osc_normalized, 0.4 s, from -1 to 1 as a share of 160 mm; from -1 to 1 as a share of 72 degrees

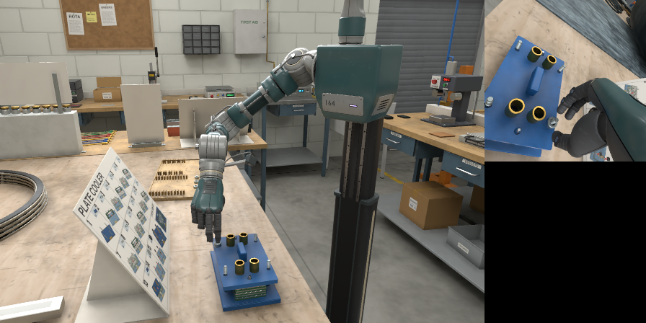R 547 -63 93, 1 -1 -100, 74 68 0, 25, tips 15 27 125, 24 67 126, 6 66 125, -9 40 65, -22 40 58. Base. Camera 1042 529 545, -67 -67 -32, -71 71 0

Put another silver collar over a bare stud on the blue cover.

[-0.252, -0.408, 0.097, 0.000, -0.002, 0.101, 0.43, 0.000, -0.007, 0.000, 0.000, 0.007, -0.001, 0.000, 0.011, -0.001, 0.000, 0.000, 0.000, 0.000, 0.000, 0.000, 0.000, 0.000, 0.000]
